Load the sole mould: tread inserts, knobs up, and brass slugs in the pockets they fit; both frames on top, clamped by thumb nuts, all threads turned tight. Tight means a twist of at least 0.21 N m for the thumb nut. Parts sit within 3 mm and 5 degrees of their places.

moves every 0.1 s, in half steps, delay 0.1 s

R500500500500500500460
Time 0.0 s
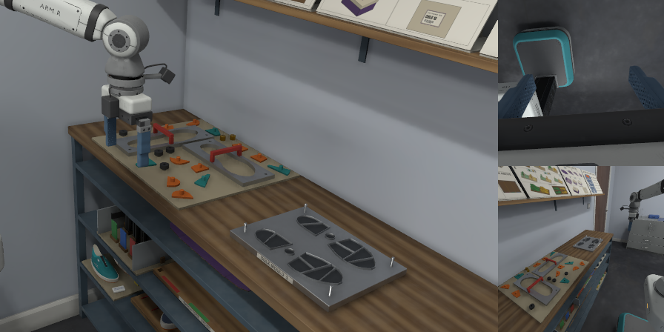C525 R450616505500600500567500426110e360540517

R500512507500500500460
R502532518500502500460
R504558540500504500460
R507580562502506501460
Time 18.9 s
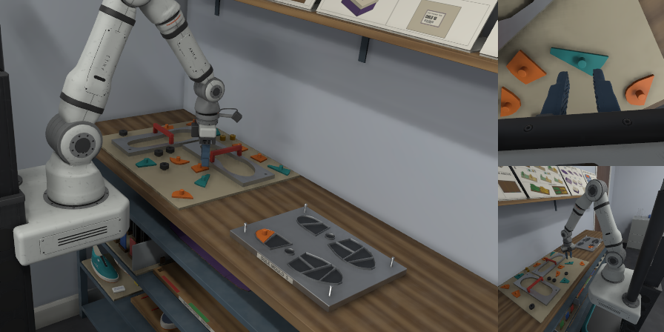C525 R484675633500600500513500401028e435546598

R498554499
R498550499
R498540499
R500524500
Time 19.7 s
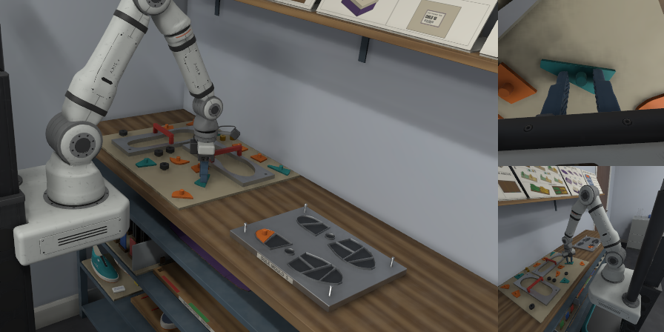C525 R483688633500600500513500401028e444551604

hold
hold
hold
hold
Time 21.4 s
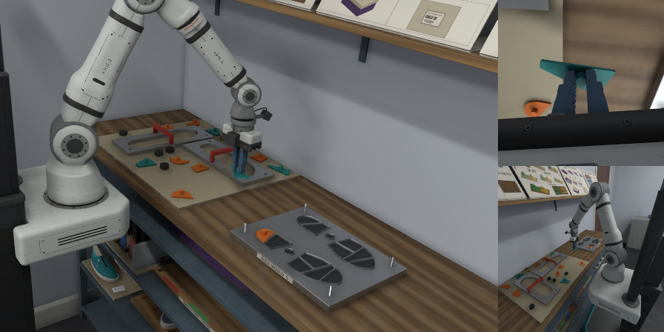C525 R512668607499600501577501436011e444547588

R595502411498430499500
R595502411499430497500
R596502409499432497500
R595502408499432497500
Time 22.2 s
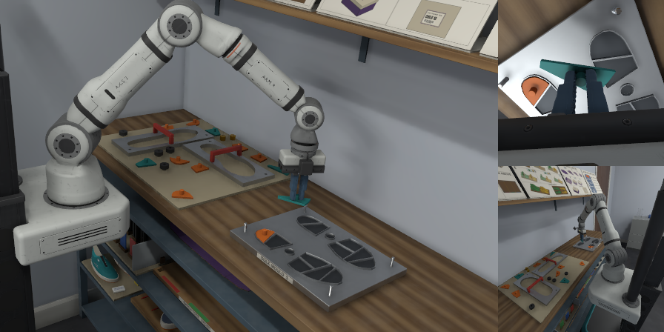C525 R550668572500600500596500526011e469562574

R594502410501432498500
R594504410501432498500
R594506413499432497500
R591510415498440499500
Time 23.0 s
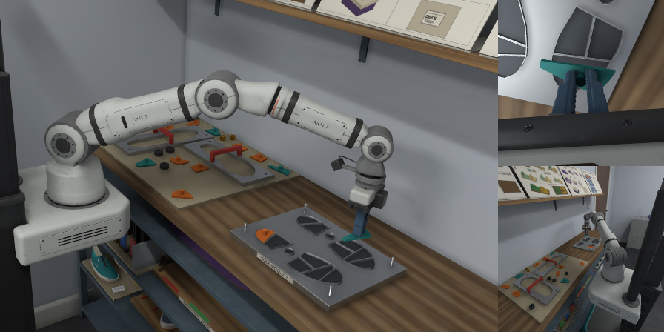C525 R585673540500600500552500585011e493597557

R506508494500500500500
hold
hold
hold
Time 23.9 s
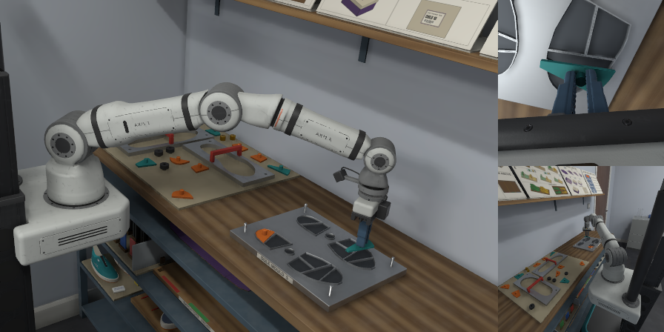C525 R587679539500600500551500586011e496605556

R502526501
R500520500
R500516500
R500508500
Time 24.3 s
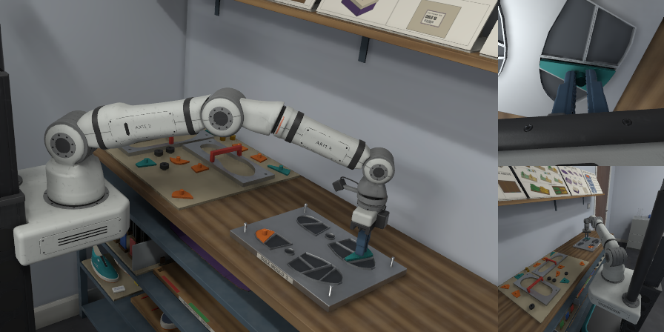C525 R587685540500600500551500586011e497607556

hold
hold
R498504499500500500510
R498504499500500500509
hold
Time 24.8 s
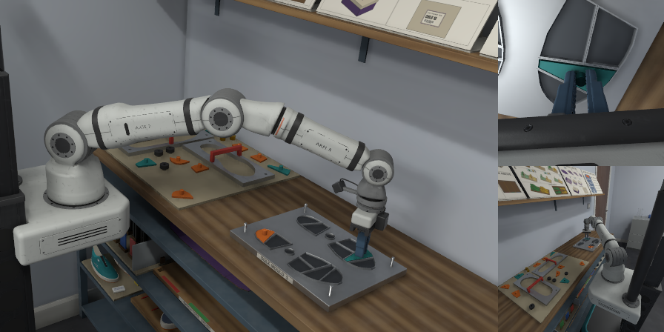C525 R587686540500600500551500586014e497608556

R500500500
hold
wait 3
R499476502
R497450508500500500507
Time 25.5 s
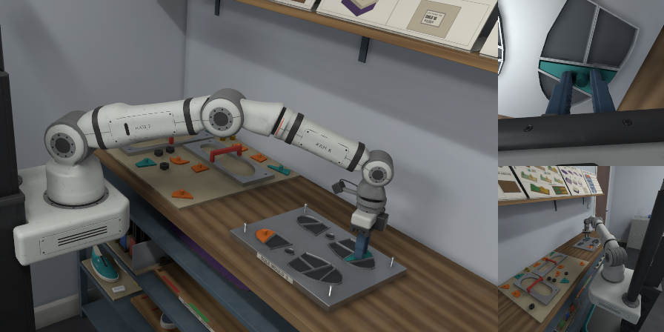C525 R587686540500600500551500586020e497608556

R491428534500508500500
R479426564502520501500
R470438597501532503500
R461458615502538504500
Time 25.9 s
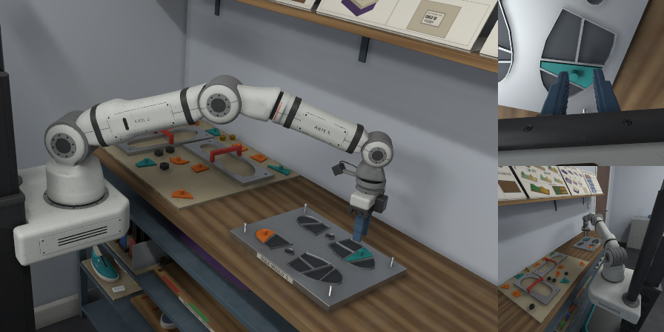C525 R585674546500600500556500583027e494598560

R460480626504542505500
R458490627506544506500
R457496629506544506500
R459500630508544505500
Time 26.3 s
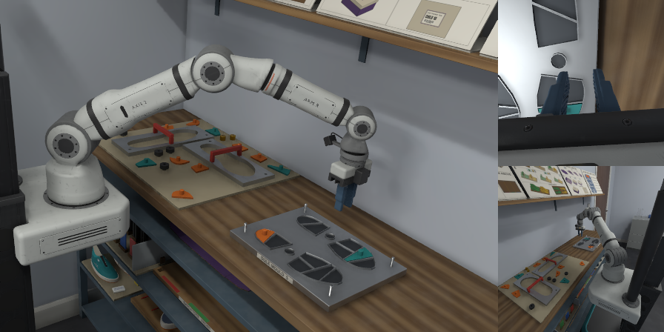C525 R575669573497600503580500561027e487582574

R459500630510544504500
R459500627510544504500
R458498627510544504500
R459500627510544504500
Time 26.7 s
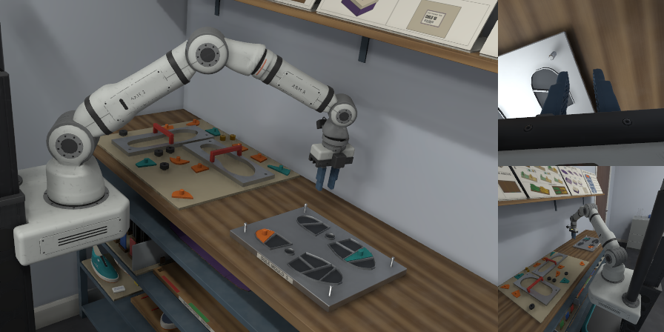C525 R568669596497600509593499537027e483577582

R460498628508544503500
R458498627506544501500
R457498629506544501500
R459502627504544500500
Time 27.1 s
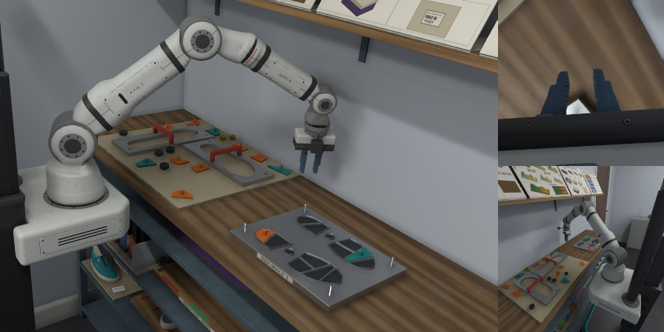C525 R559669622499599515600500507027e477572592

R460508628503544499500
R460516626502542501500
R462530618502542501500
R467544602500538500500
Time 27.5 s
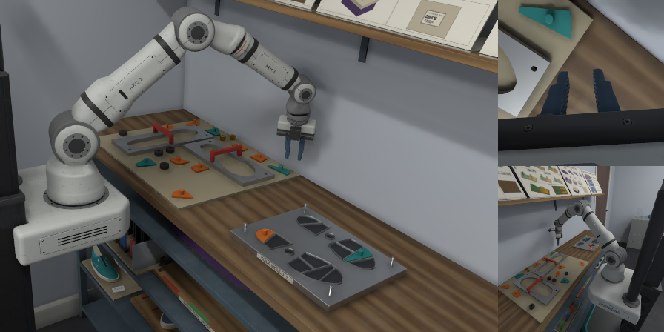C525 R550670648504599516597500476027e472570604

R477554571500528500500
R488550538501514498500
R495532511
hold
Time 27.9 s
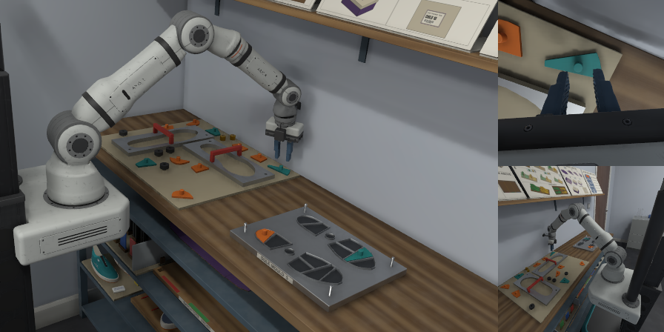C525 R545680663507599515590500457027e471575613

R498500499502500501500
hold
hold
R501514503
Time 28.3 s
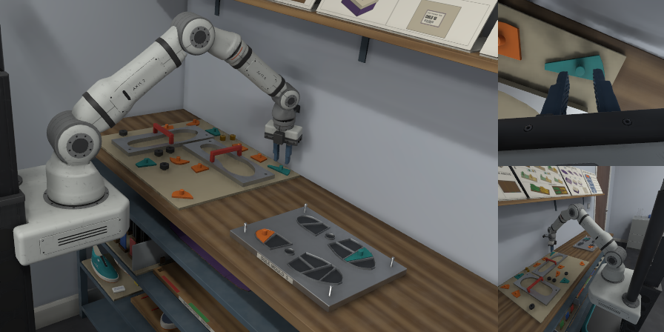C525 R545681664507598516590500457027e472575614

R501528506
R500536504
R499528502
R498514499
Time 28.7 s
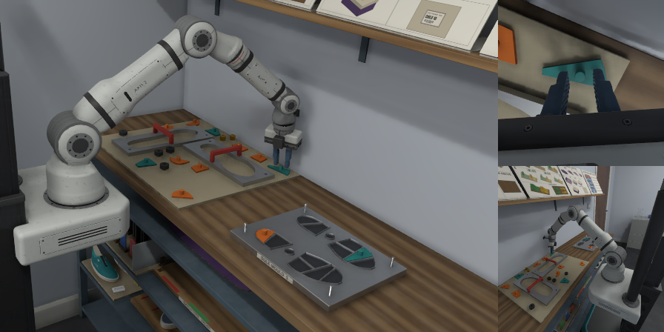C525 R545686664507598516590500457027e473578615

R500506500
hold
R500500500500500500472
hold
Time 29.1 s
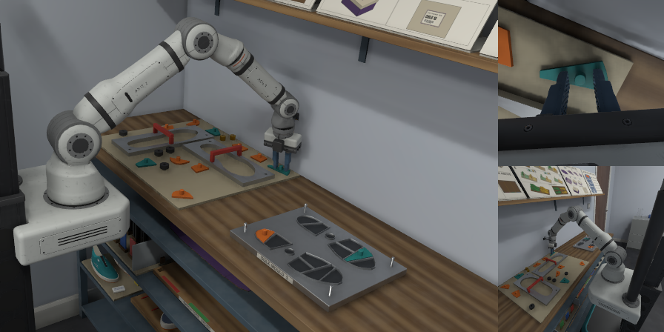C525 R545688664507598516590500457027e474579615

hold
hold
hold
hold
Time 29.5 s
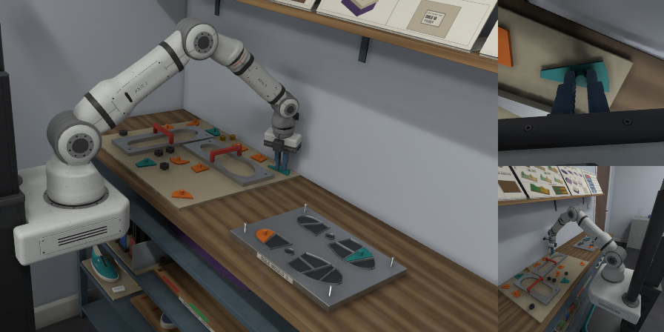C525 R545688664507598516590500457012e474579615

hold
hold
R498474499
R500448493500504500500
R501422468500514500500
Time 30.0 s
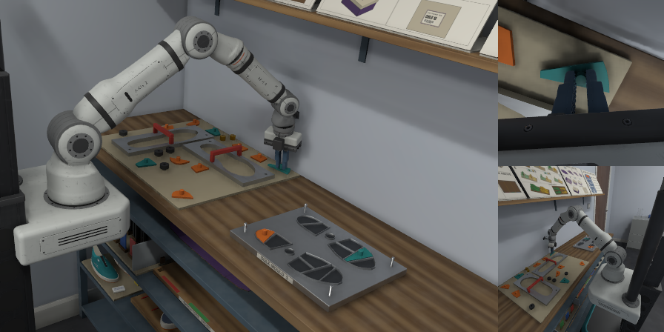C525 R545685664507598516590500457012e473578615

R504418437500528500500
R508430404500540500500
R508452380499548502500
R510476367499550502500
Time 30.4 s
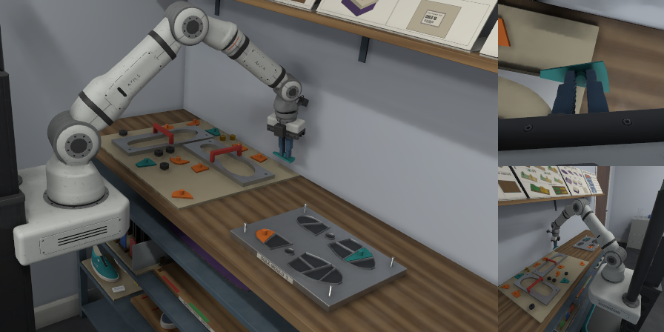C525 R546671650511598514579500439012e468568607

R511488365497550501500
R509496364498550499500
R511498365498552499500
R510500363499552502500
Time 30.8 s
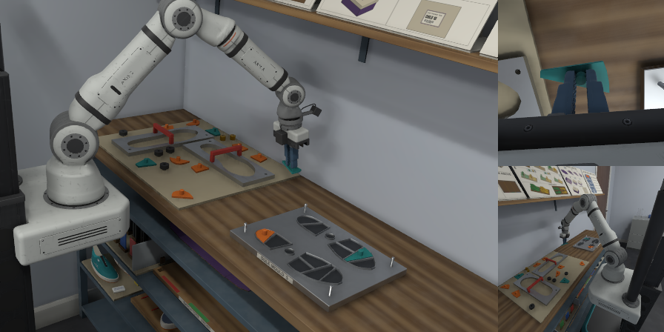C525 R549668623515598510553500415012e465561595

R512498364499550502500
R509500364500550500500
R509500364498550499500
R509500364498550499500
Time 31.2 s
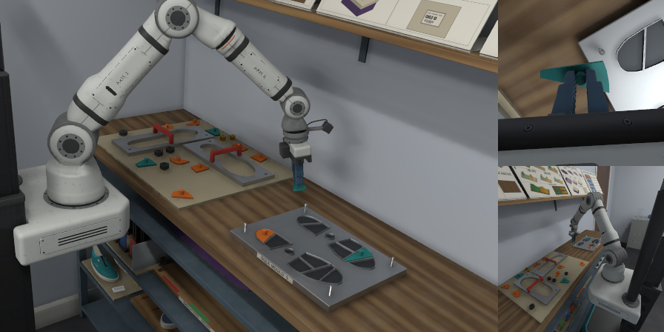C525 R551668595517598504519501402012e465559584

R511500365497550501500
R512500364499550502500
R511500365500552500500
R510500363498552499500
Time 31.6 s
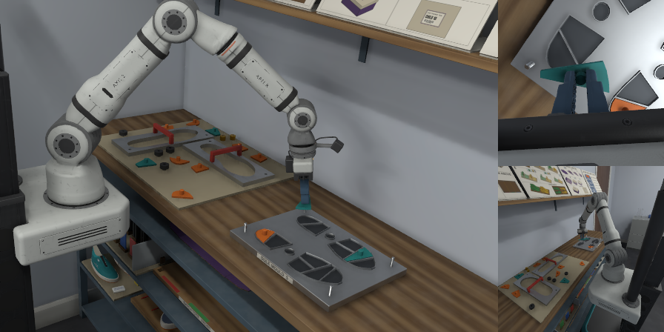C525 R554668568517599498484500401012e466559573

R509500364498550499500
R511502365498550499500
R511510365500550500500
R511522373499544502500
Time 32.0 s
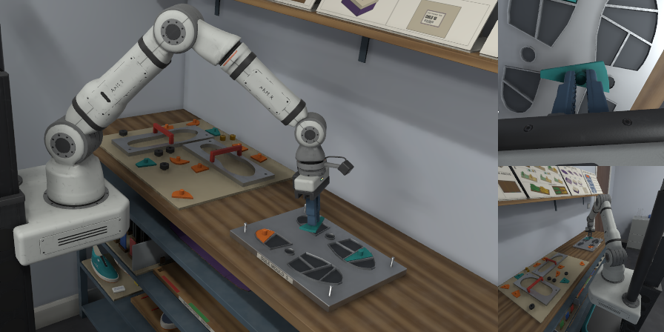C525 R556669540515598492450500413012e468563562

R509532383499536502500
R506542419498522499500
R502544454
R502528485
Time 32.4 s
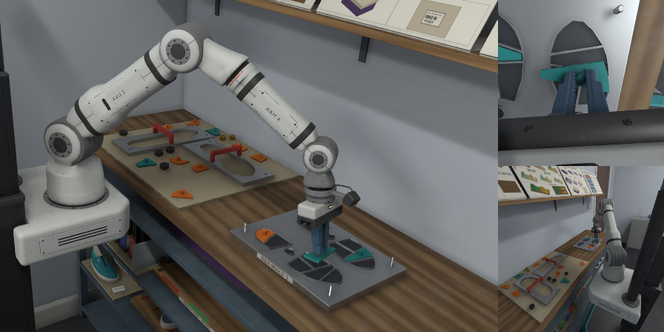C525 R558676520513599489433500426012e474570551

R500510496
hold
hold
hold
